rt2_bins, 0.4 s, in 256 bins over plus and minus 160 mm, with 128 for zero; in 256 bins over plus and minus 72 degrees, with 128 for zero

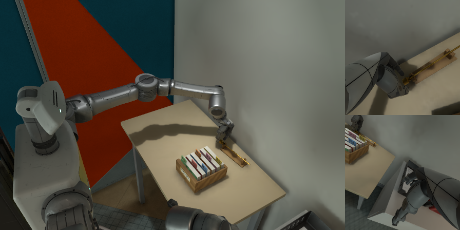R 443 -360 194, 0 0 -100, 100 0 0, 104, tips 9 -10 133, 25 112 135, 7 113 135, -11 113 131. L 796 131 49, -25 -6 -97, -94 -23 25, 20, tips 14 -25 134, 17 -76 135, 7 -48 80, -11 -44 71. Base. Camera 176 -664 995, 31 71 -63, 92 -39 1

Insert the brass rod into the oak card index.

0 128 128 128 128 128 128 0 128 128 128 128 128 128 128 128 128 128 128 128 127 128 123 128 128 128 210 128 126 128 127 131 128 128 128 128 128 128 128 128 128 128
